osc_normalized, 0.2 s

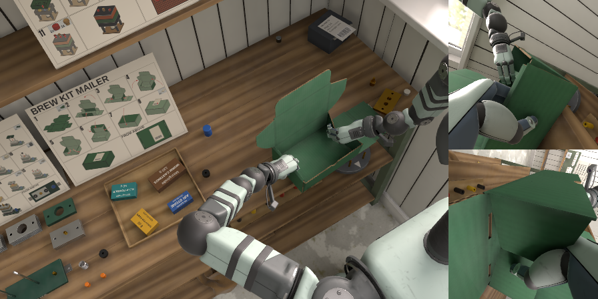R 533 -169 887, 81 6 -59, -7 100 1, 0, tips 14 37 102, 17 46 105, 3 45 105, -10 43 103. L 485 33 893, 22 -25 -94, -2 96 -27, 4, tips 14 -33 102, 19 -49 105, 4 -50 104, -11 -50 103. Base. Camera 4 366 2030, 50 -15 -85, -48 -87 -13

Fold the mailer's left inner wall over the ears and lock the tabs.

[0.000, 0.000, 0.000, 0.000, 0.000, 0.000, 1.00, 0.000, 0.000, 0.000, 0.000, 0.000, 0.000, 0.000, 0.000, 0.000, 0.000, 0.000, 0.000, 0.000, 0.000, 0.000, 0.000, 0.000, 0.000, 1.00, -0.002, 0.006, 0.003, 0.000, 0.000, 0.000, 0.002, 0.007, -0.007, 0.000, 0.000, 0.000, 0.000, 0.000, 0.000]
